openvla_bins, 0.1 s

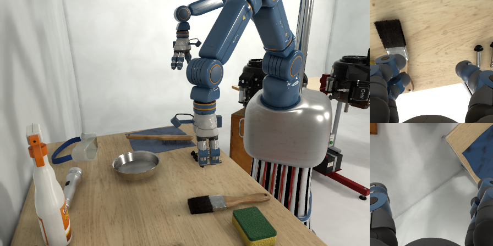R -7 -285 1268, 2 94 35, -43 32 -84, 115, tips 0 -72 116, 15 70 117, -15 70 117. L 55 78 737, 2 94 35, -13 -34 93, 63, tips 0 44 115, 15 -42 117, -15 -42 117. Camera 450, -2 -94 -35

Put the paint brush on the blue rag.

128 128 128 128 128 128 255 128 128 128 128 128 128 128 128 128 132 133 116 128 126 127 142 128 128 128 128 128 128 128 128 128
